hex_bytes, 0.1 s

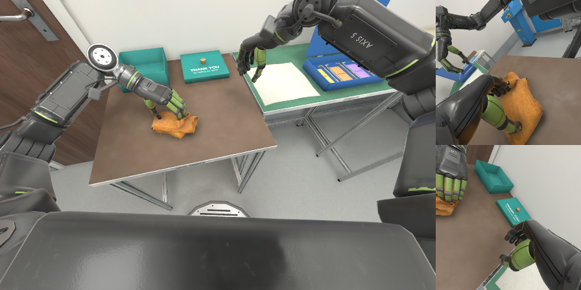R 98 284 432, -1 100 0, -65 -1 76, 34, tips 15 22 124, 21 71 126, 4 72 125, -12 72 122, -28 74 109. L -167 389 346, 19 98 -4, -96 20 22, 72, tips 15 2 124, 21 -85 125, 4 -85 125, -12 -86 122, -28 -88 109. Base. Camera 417, 0 86 51, 100 0 0

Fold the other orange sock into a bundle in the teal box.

800800800800800800A518008008008008008008008008008008008008008008007F67F08087EB80E80013F7FD8177F98007D68008007DC8008007D58007FF7D57F1800800800
